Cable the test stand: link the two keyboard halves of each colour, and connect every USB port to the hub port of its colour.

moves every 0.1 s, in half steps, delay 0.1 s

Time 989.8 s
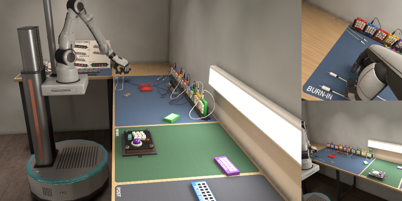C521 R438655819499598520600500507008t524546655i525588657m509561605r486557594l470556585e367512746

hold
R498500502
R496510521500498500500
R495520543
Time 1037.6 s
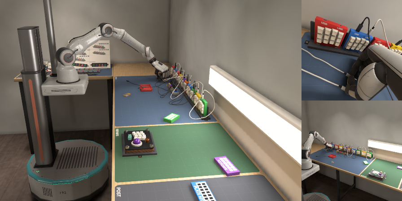C521 R526668816504599513595500470000t525553654i526576657m509562603r486557591l470556582e414554763

Rt501506498m500500495r500500496
Rt501507497i501494497m500500496r500500496l501501497
Ri501493497m500500496r500501496l501501497
R498496498t501508497i501493496m500500496l500501497
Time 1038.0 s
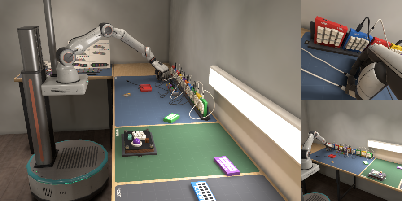C521 R526668816504599513595500470000t525553655i526576657m509562596r486557586l470556578e414554763

R498492498i502492496m500501498r499502498l500501498
R498484498t501509496m500501501r499502500l500501500
R500474498i502491495l500500501
R498468498t501510495
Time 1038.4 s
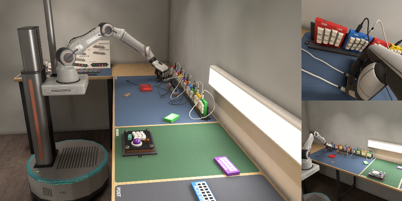C521 R526667816504599513595500470000t525553655i527576657m509563594r486559584l470558575e413553763

R492464497i501490494
R481460496500502500500
R469448492500512500500t501511495i502489494
R454440489500520500500t502512494i503488493
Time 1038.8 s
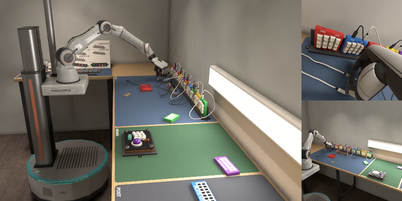C521 R525659816504599513595500469000t524553655i526576657m509563595r486559584l469557576e411548762

R442438487500528500500
R432446484498532502500
R430460484498534502500t501514493i500487492m500500499r500500499l501501499
R430472484498534502500
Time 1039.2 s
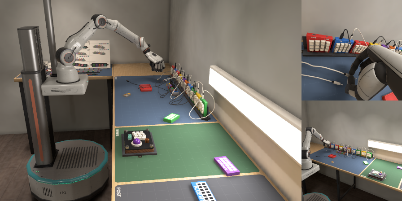C521 R513647813508599513587499451000t525554655i529576657m509563595r486559584l469557576e402537761

R428486485498534504500t502515492i502486491m500500498r500501498
R428498485498534504500
R428512485496536502500t502516492i503485491m500500498l500500499
R426524485496536502500i503484490r500500498
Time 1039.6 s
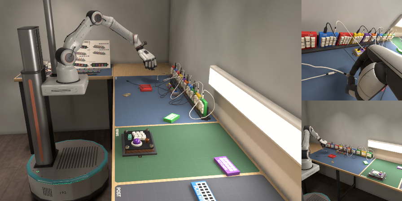C521 R498643810511599511572500430000t524554655i526576657m509563593r486560583l469558575e394532762

R424538485498534504500t502517491l500500499
R423548483498532504500i500483489m500501499r500501498
R430554484498528502500t503518490l501501499
R440554487498524502500
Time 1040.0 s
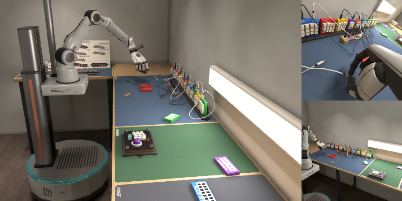C521 R482651807513599507552500414000t523554655i529576657m509563592r486560581l469558574e391532765

R452546490t505519489i504482488m500500498
R467536492500504502500
R481534496
R492534497t504515492i503485491r499501498l500500499
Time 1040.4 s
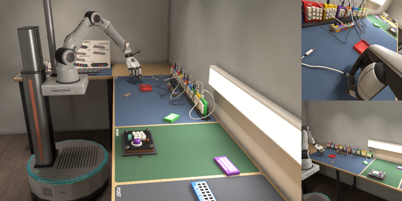C521 R472661805513599506542500409000t523554655i526576657m509564590r486561581l469559573e390534768

R498524498t504511494i502489493m500501498r499501497l499501498
R500514498t503509496i501491495
Rm500500499r500500499
R498500498m500500501l501499500
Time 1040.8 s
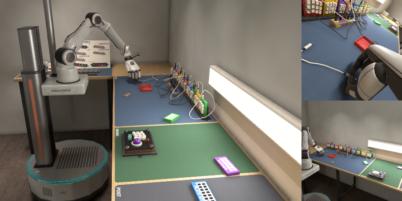C521 R471667805513599506542500409000t524553655i526576657m509565588r485561578l468560571e392536770

hold
hold
Rt502507496i501494496r500500501
Rt501502499i501498499r500501500
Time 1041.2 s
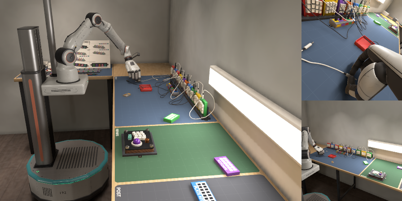C521 R471667805513599506542500409000t524553655i526576657m509565588r486561578l468559571e392536770

Rt500499500i500501500r500500499l500501500
Rt500499500i500501500r500500499
Rt500498500i499502500
Rt500497500i499503500
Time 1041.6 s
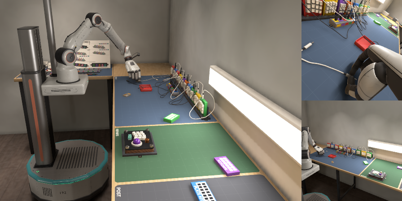C521 R471667805513599506542500409000t524552655i526577657m509565589r486561578l468560571e392536770

Rt500494500i499507500m500499502r500499502l500499502
Rt500493500i499510500m500498509r500499505l502496504
Rt500496499i499507499m500497510r500497510l502496508
Rm499498510r500499507l502496506
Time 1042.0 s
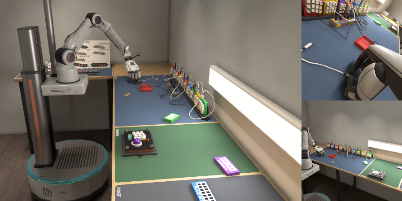C521 R471668805513599506542500409006t524546655i525584657m509563592r486560581l468558573e392536770

Rm499500508r500499503l501499507
Rm500500503r500500503l501500505
R500496498m500501503
R500490498r500500503l500500502
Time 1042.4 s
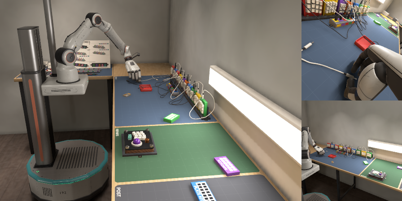C521 R471667805513599506542500409008t524545654i525588657m509561603r486558588l470555582e392536770

R498482498m500501502r500500503
R498470498
R498464498m500500501r500499502
R498474498r500499502
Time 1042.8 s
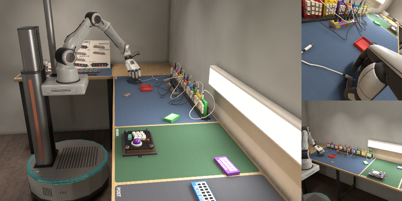C521 R471664805513599506542500409009t524545654i525588657m509562604r486558592l469555584e391535769

hold
hold
hold
hold
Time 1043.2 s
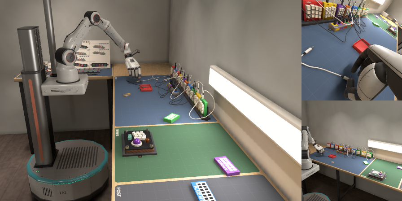C521 R471661805513599506542500409009t524545654i525588657m509562605r486557594l469555584e390533768

hold
R500498496
hold
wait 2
R500480498502500498500
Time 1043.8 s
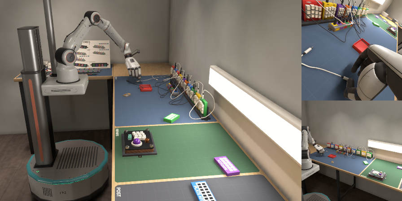C521 R471661805513599506542500409009t524545654i525588657m509562605r486557594l469555584e390533768

R500460498503498496500
R500456498495490489500
R500464500485482480500
R500472502481478476500
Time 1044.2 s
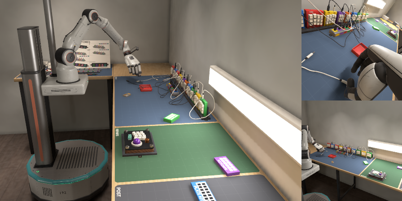C521 R472654805518598505546495412008t524545654i525588657m509562605r486557594l469555584e387530766

R498474500481476476500
R500476498483476478500
R500476500483476478500
R502478500483476476500
